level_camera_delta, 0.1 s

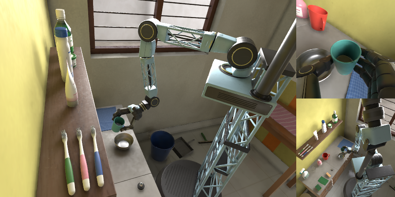R -88 857 899, -75 48 -46, -64 -36 68, 62, tips 0 -45 176, 30 39 178, 0 41 178, -30 36 178. Camera 1787, 7 57 82, 99 -13 0

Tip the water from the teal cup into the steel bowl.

R500500500500500500485t500511498i500494499m500493499r500494499
